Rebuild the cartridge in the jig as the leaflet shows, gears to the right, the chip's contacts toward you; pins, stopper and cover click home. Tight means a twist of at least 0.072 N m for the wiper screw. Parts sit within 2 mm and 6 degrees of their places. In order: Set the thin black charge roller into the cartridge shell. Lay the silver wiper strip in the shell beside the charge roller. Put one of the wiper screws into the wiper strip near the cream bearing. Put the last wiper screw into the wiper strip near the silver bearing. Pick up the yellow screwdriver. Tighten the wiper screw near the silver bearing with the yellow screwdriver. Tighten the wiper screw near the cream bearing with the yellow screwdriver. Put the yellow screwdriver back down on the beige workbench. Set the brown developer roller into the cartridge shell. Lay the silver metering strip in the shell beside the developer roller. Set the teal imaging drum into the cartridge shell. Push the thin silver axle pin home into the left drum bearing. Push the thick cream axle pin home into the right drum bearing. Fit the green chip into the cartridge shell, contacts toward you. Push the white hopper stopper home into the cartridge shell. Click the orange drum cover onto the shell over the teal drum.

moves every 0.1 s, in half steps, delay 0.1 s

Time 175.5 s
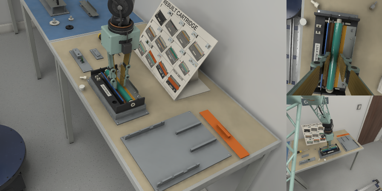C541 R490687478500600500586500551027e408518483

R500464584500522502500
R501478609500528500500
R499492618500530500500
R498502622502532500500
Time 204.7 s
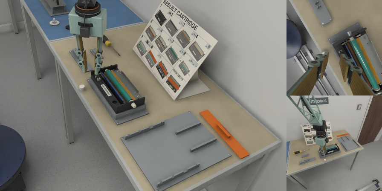C541 R460679486501600500599499483036e385503487

R471504492500580502500
R473512492500578502500
R473524492500574502500
R477538493500566502500
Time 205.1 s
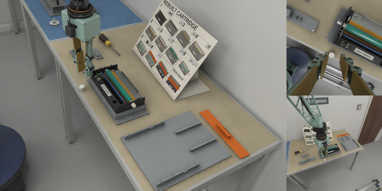C541 R454681484500600500572500431036e383502486

R486544497500542500500
R494540499500518500500
R498524500
hold
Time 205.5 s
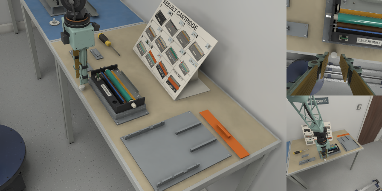C541 R452689483500600500551500414036e388505485

hold
R500500500
R500504500
R500524500
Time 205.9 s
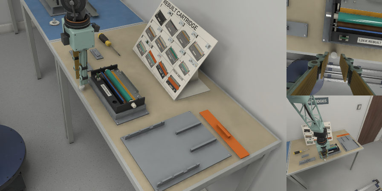C541 R452690483500600500551500414036e389505485

R500544502
R502548502
R500534502
R500518500
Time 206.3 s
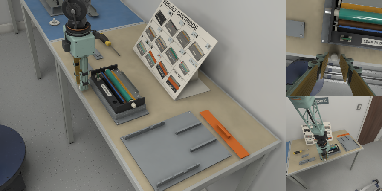C541 R452698484500600500551500414036e395509485

hold
hold
R500498500500500500464
hold
hold
